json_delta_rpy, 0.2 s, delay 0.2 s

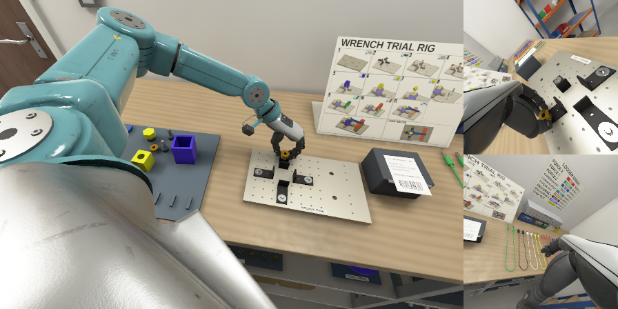R 537 -279 345, 1 1 -100, 100 0 1, 96, tips 15 -12 123, 21 106 124, 4 106 125. L 493 271 38, 3 -3 -100, -64 77 -4, 18, tips 15 -30 124, 24 -64 125, 5 -63 124. Base. Head 50 50. Camera 105 59 518, 42 49 -76, 76 -65 0

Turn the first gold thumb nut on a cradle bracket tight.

{"left": {"position": {"x": -0.5, "y": -0.2, "z": 0.0}, "rotation": {"roll": -0.2, "pitch": 0.3, "yaw": -20.2}, "grip": 0.03, "thumb": {"thumb_x": -0.5, "thumb_y": 0.8, "thumb_z": 0.9}}}
